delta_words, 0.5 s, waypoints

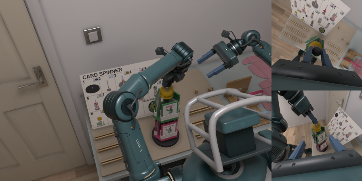R 240 775 846, -84 48 -25, -29 0 96, 80. L 85 801 798, -18 94 27, 83 -1 56, 29. Base. Camera 1202, -4 73 69, 100 6 0

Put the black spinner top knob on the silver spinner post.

R left 1 L left 1 down 6 tipaway 0 close 28
